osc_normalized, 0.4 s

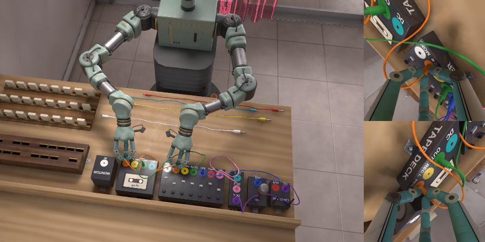R 724 -184 84, 70 10 -71, 70 13 71, 9, tips 0 -15 146, 8 8 145, -8 8 145. L 726 45 76, 69 -13 -72, -71 12 -70, 12, tips 0 20 147, 10 -6 144, -8 -6 144. Base. Camera 1314 124 1511, -49 -5 -87, -13 99 1

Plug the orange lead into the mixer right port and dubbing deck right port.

[-0.004, -0.004, -0.011, 0.000, 0.000, 0.000, 1.00, 0.000, 0.000, 0.000, 0.000, 0.000, 0.000, 0.000, 0.000, 0.000, -0.004, 0.001, -0.003, 0.000, 0.000, 0.000, 1.00, 0.000, 0.000, 0.000, 0.000, 0.000, 0.000, 0.003, -0.012, 0.002, 0.000, 0.000, 0.000]
